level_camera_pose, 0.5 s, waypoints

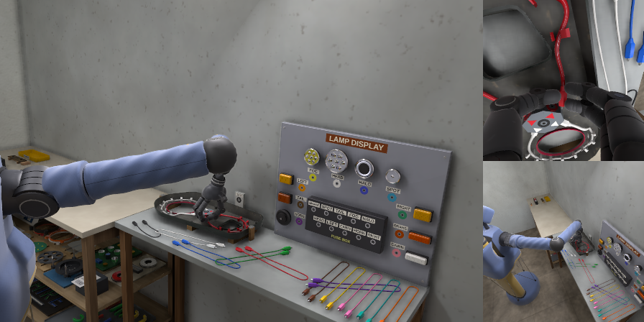R -121 784 1766, -25 97 5, -81 -18 -56, 5, tips 0 -16 159, 15 11 161, -15 13 161. Base. Camera 832, 1 28 96, 100 -4 0
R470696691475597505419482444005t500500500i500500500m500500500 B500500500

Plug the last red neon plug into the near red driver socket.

R471697692481598495408481466000t500520485i500485491m500485491
